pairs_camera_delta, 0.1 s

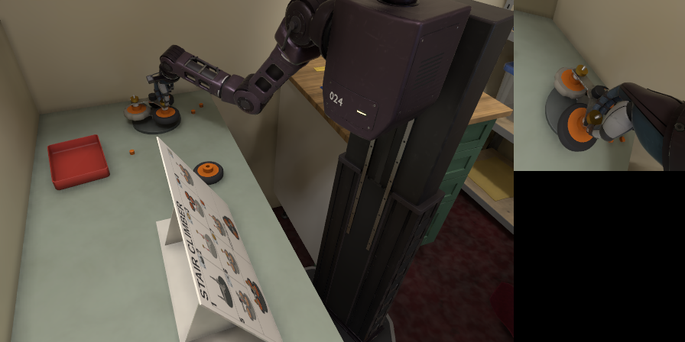R -307 -234 1247, -3 77 64, -56 -54 62, 24, tips 13 21 104, 20 57 105, 6 58 105, -8 34 54, -18 33 49. Base. Camera 746, 2 -76 -65

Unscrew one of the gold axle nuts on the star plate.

position x=-1 y=+1 z=-1 rotation rx=-0.2 ry=+18.5 rz=+15.4 grip=-3 thumb thumb_x=+0 thumb_y=+1 thumb_z=+0 index index_x=+0 index_y=-2 index_z=+0 middle middle_x=+0 middle_y=-3 middle_z=+0 ring ring_x=+0 ring_y=+1 ring_z=+1 little little_x=+0 little_y=+0 little_z=+1 | base forward=+0 left=+0 turn_left=+0.0
